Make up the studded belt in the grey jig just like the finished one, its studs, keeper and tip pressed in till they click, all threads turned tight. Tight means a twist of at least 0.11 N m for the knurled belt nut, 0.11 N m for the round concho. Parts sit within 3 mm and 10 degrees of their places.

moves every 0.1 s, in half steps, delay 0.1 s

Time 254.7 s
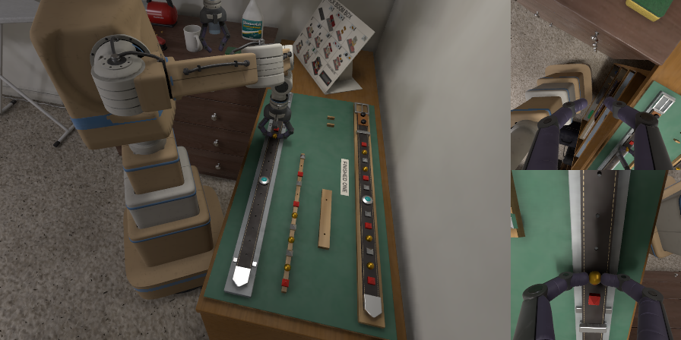C549 R523682445500600500402500521014t500483629i500514630e505586401 L466636516500600500595500531025t500521646i500480647e434546555

hold
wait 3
Rt500501500i500497499
Rt500499500i500499500
Rt500498500i500502500
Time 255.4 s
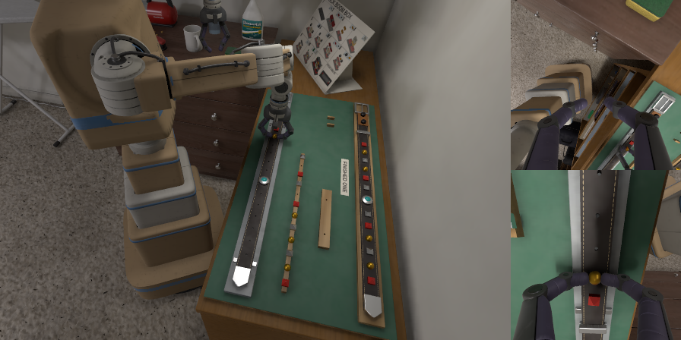C549 R523682445500600500402500520015t500483630i500514630e505586401 L466636516500600500595500531025t500521646i500480647e434546555

Rt500496500i500504500
Ri500504500
Rt500499500i500504500
Ri500503500
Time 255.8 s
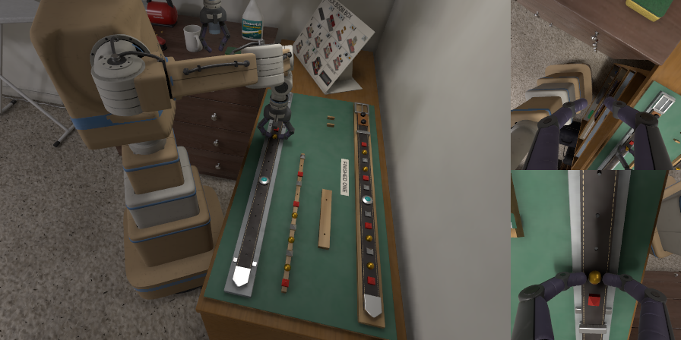C549 R523682445500600500402500520022t500479630i500517630e505586401 L466636516500600500595500531025t500521646i500480647e434546555

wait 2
Ri500501500
R499492497
R499480496
R506470487
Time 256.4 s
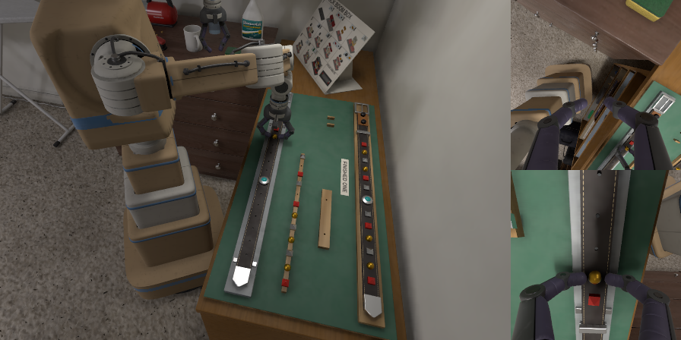C549 R523682445500600500402500520024t500479630i500520630e505586401 L466636516500600500595500531025t500521646i500480647e434546555

R520470477
R538478460
R558488439
R568494427
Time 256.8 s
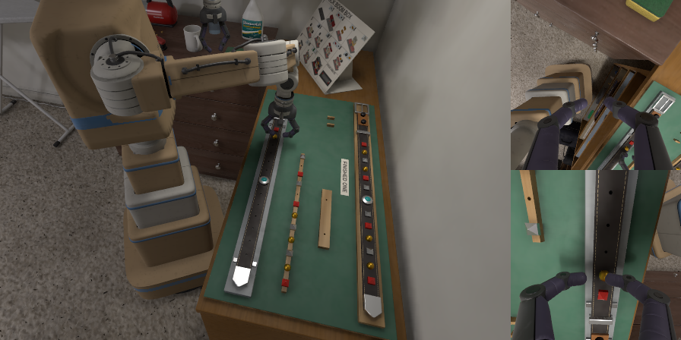C549 R528676441500600500402500521024t500479630i500520630e507582397 L466636516500600500595500531025t500521646i500480647e434546555

R569498428
R560508437
R542526455
R524534470499500497500
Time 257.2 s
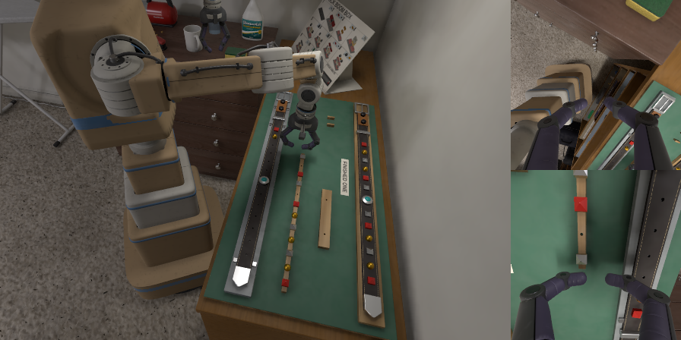C549 R543677426499600501402499520024t500479630i500520630e509583390 L466636516500600500595500531025t500521646i500480647e434546555

R508528488
R499518496
hold
hold
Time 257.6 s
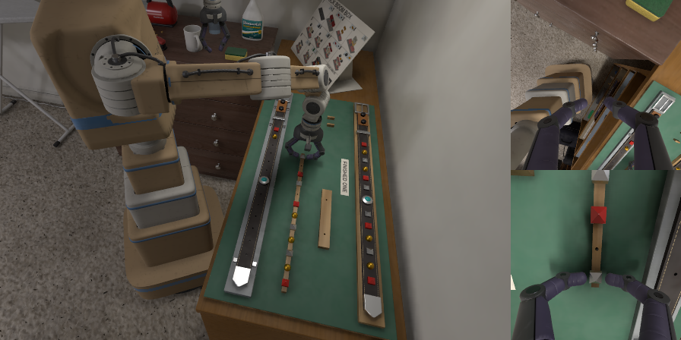C549 R546684423500600500402500520024t500479630i500520630e508588391 L466636516500600500595500531025t500521646i500480647e434546555

hold
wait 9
Rt500505500i500495500
hold
Ri500495500
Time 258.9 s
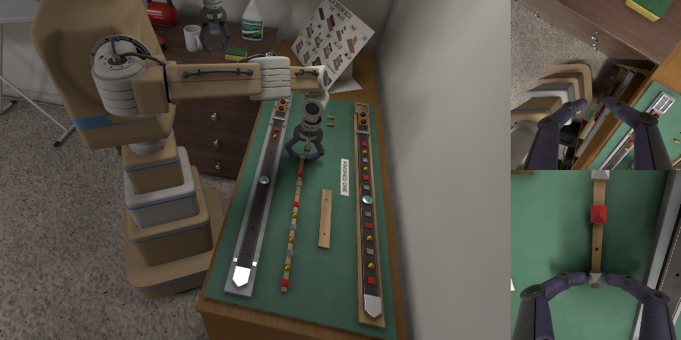C549 R546684423500600500402500520022t500481630i500520630e508588391 L466636516500600500595500531025t500521646i500480647e434546555

Rt500503500i500495500
Rt500497500i500495500
Rt500499500i500498499
Rt500501498i500496497
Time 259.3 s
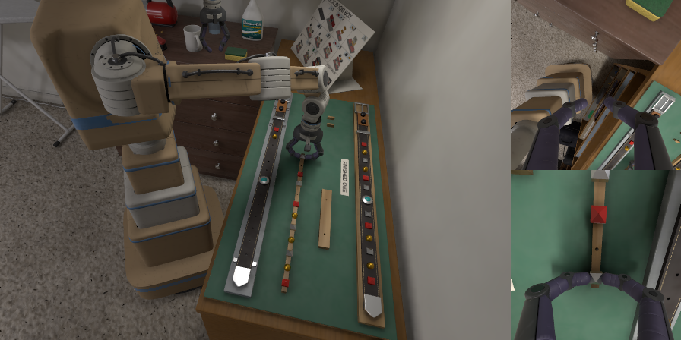C549 R546684423500600500402500520014t500484630i500515631e508588391 L466636516500600500595500531025t500521646i500480647e434546555

hold
R496498499t500504499i500495498
Ri500496499
hold
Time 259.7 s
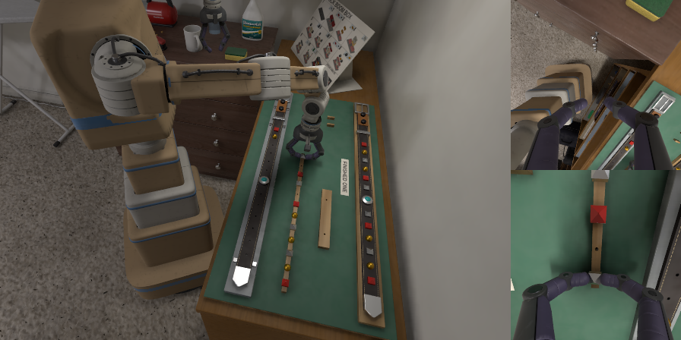C549 R546684423500600500402500520013t500483629i500513629e508588391 L466636516500600500595500531025t500521646i500480647e434546555

hold
R495492496
R494482498
R489470503
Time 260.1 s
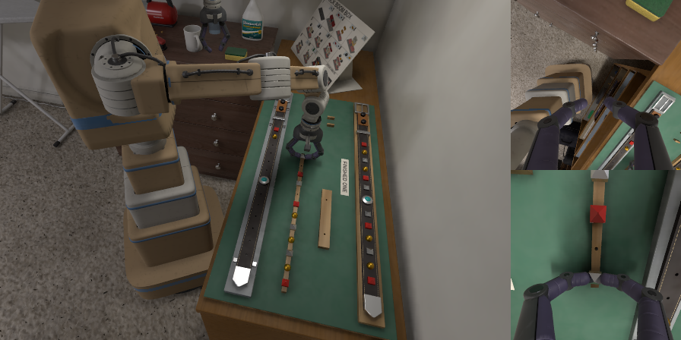C549 R546683423500600500402500520013t500484630i500513630e508587391 L466636516500600500595500531025t500521646i500480647e434546555

R476460509
R457464518
R434480527
R422492534499500502500
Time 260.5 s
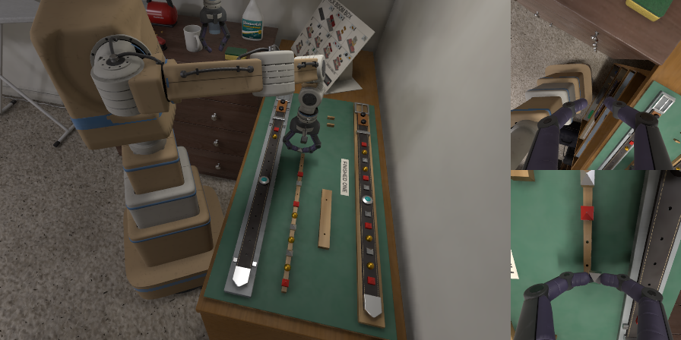C549 R541677425501600500402501520013t500484630i500513630e509582387 L466636516500600500595500531025t500521646i500480647e434546555

R418496539
R428502536
R444510524e494504517
R467516512
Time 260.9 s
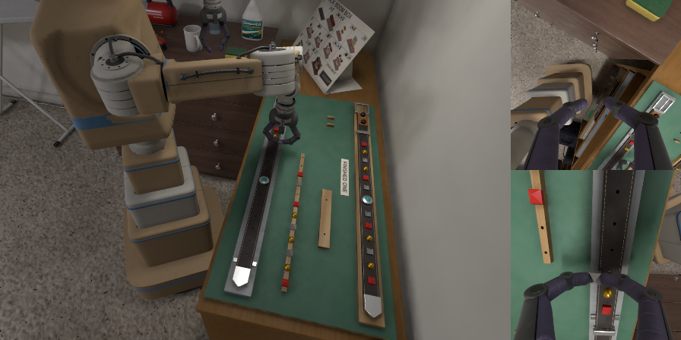C549 R525676434500600500402500520013t500484630i500513630e509582388 L466636516500600500595500531025t500521646i500480647e434546555

R484518505
R494516500
hold
hold
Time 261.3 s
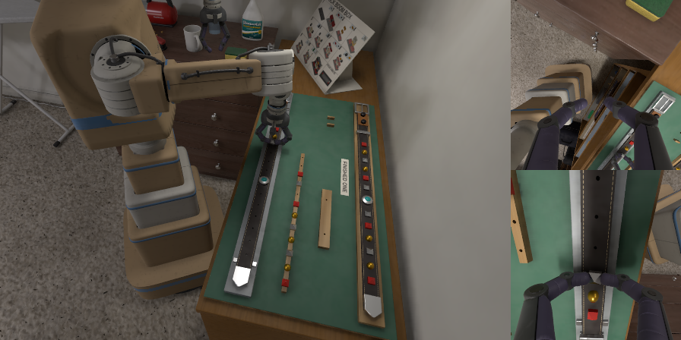C549 R521680436500600500402500520013t500484630i500513630e509583390 L466636516500600500595500531025t500521646i500480647e434546555

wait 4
Rt500504498
R501498498
hold
hold
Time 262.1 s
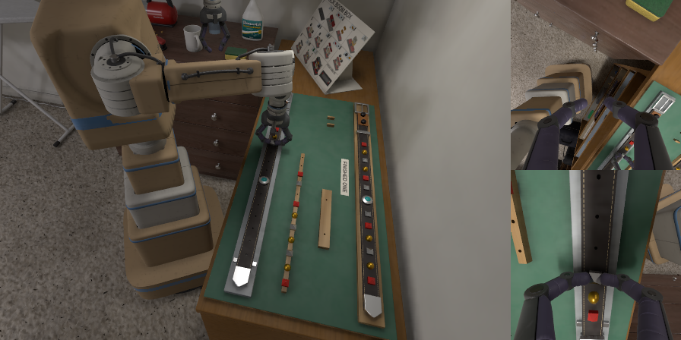C549 R521681436500600500402500520013t500484630i500513630e509584390 L466636516500600500595500531025t500521646i500480647e434546555

hold
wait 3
R496498499500494500500
R496500499501490498500
R497500497501492498500
